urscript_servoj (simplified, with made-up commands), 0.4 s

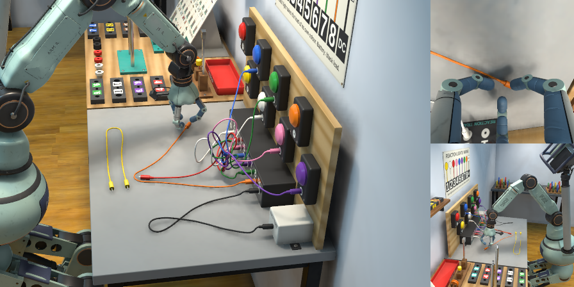R joints -21 24 103 0 36 -38, 464 197 28, 7 10 -99, 52 85 12, 30, tips 0 -23 133, 20 12 133, -20 11 132. Torso joints 105. Base. Camera 202 -1495 988, 18 84 -52, 98 -19 4
servoj([-0.3583, 0.4185, 1.7907, -0.0051, 0.6268, -0.6688])
rq_move(201)
set_thumb([0.000, -0.023, 0.133])
set_index([0.020, 0.012, 0.133])
set_middle([-0.020, 0.011, 0.132])
set_torso([0.105])
set_base([0.000, 0.000, 0.0000])

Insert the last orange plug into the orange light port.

servoj([-0.3536, 0.4703, 1.7966, -0.0052, 0.5663, -0.6724])
rq_move(200)
set_index([0.020, 0.012, 0.132])
set_middle([-0.021, 0.012, 0.132])
set_base([0.000, 0.000, 0.0002])
